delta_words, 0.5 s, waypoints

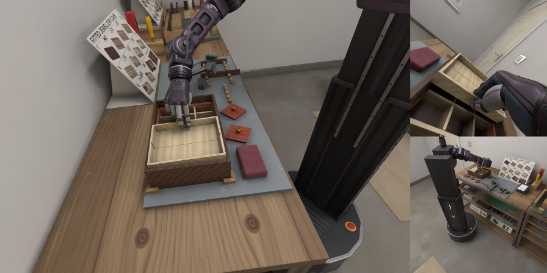R -81 362 453, -2 96 -27, -7 -27 -96, 2, tips 12 30 106, 21 44 106, 5 46 105, -9 35 50, -18 34 45. Base. Camera 1319, -5 68 73, 100 7 0

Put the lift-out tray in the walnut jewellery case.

R down 16 near 2 tipaway 0 close 2t504511497i499499499m500496498r501499501l501499500 B500500500
